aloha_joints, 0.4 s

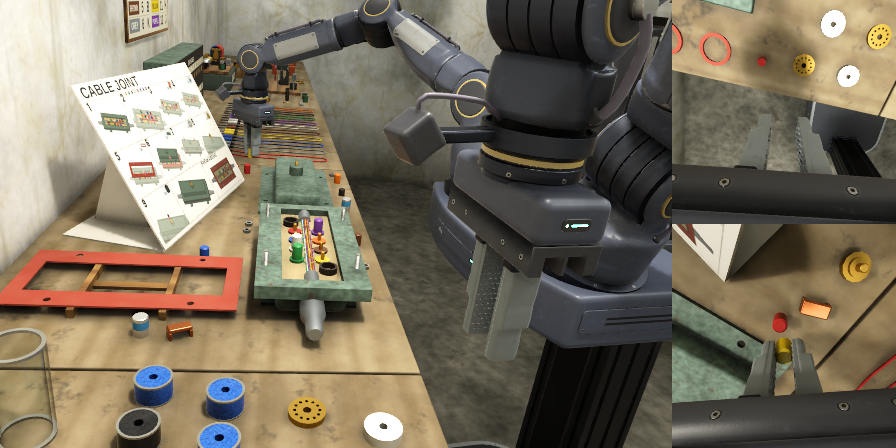R joints 60 52 35 57 -46 69 -57, 457 -615 59, 0 0 -100, 52 -85 0, 15. L joints 14 13 -15 96 -16 63 -22, 391 434 217, -1 0 -100, 0 -100 0, 23. Torso joints 586. Base. Camera 601 729 427, -25 -89 -38, -97 24 9
[0.236, 0.222, -0.264, 1.672, -0.284, 1.106, -0.379, 0.21, 1.050, 0.901, 0.614, 0.996, -0.803, 1.201, -0.988, 0.13, 0.586, 0.000, 0.000, 0.000]

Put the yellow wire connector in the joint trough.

[0.236, 0.222, -0.264, 1.671, -0.284, 1.108, -0.379, 0.21, 1.034, 0.721, 0.662, 1.387, -0.829, 1.103, -0.824, 0.07, 0.586, 0.000, 0.000, 0.000]
